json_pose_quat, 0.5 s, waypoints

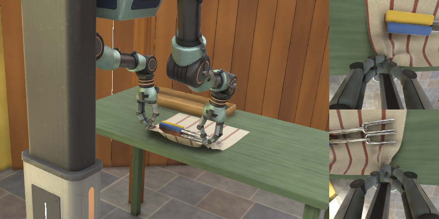R 474 -124 56, 0 18 -98, 1 -98 -18, 0, tips 0 -7 146, 12 5 146, -12 2 145. L 473 135 57, 1 -12 -99, 1 -99 12, 0, tips 0 4 146, 12 -7 146, -12 -4 145. Base. Camera -788 -734 660, 80 50 -34, 55 -83 6
{"right": {"position": [0.474, -0.124, 0.056], "rotation": [0.088, -0.996, -0.003, -0.001], "gripper": 0.000, "thumb": [0.000, -0.007, 0.146], "index": [0.012, 0.005, 0.146], "middle": [-0.012, 0.002, 0.145]}, "left": {"position": [0.473, 0.135, 0.057], "rotation": [0.062, 0.998, 0.005, 0.004], "gripper": 0.000, "thumb": [0.000, 0.004, 0.146], "index": [0.012, -0.007, 0.146], "middle": [-0.012, -0.004, 0.145]}, "base": [0.000, 0.000, 0.000]}

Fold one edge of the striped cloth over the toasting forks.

{"right": {"position": [0.551, -0.127, 0.085], "rotation": [0.077, -0.997, -0.003, -0.011], "thumb": [0.000, 0.019, 0.131], "index": [0.012, -0.013, 0.137], "middle": [-0.012, -0.013, 0.137]}, "left": {"position": [0.552, 0.137, 0.084], "rotation": [0.047, 0.999, 0.004, 0.009], "thumb": [0.000, -0.020, 0.131], "index": [0.012, 0.011, 0.137], "middle": [-0.012, 0.011, 0.137]}}
